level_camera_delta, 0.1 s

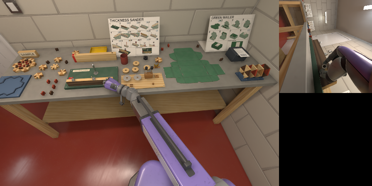R -232 686 602, -45 52 73, -80 -60 -7, 3, tips 15 30 122, 16 64 122, 7 33 77, -8 29 70, -17 31 62. Base. Camera 729, 0 80 60, 100 0 0

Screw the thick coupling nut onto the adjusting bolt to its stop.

R501499500503500462508t500495500i499505501m500502506r500501503l499501504 B500500500
